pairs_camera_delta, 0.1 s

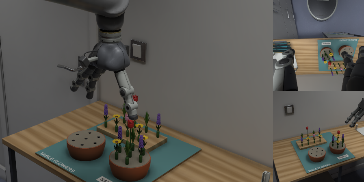R -74 29 1199, -3 93 37, -70 -29 66, 152, tips 0 -92 176, 30 124 157, 0 90 178, -30 124 157. Base. Camera 1724, 3 -93 -37

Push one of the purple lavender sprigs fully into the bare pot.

position x=+0 y=-3 z=+20 rotation rx=-0.1 ry=+2.3 rz=+0.9 grip=-15 thumb thumb_x=+0 thumb_y=+12 thumb_z=+0 index index_x=+0 index_y=+0 index_z=+0 middle middle_x=+0 middle_y=-12 middle_z=+0 ring ring_x=+0 ring_y=+0 ring_z=+0
